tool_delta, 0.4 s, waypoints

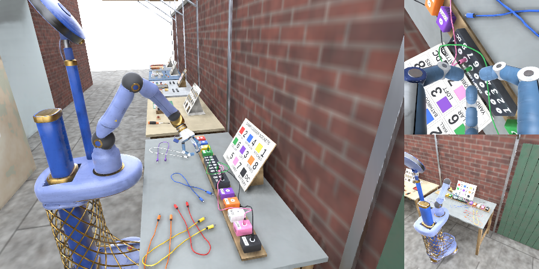R -40 611 1209, 50 78 -37, -28 55 78, 26, tips 0 -21 133, 18 10 133, -18 10 132. Base. Camera 1618, -1 38 92, 100 2 0

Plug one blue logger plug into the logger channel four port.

R585435607499522481501t500500500i500500500m500500500 B500500500
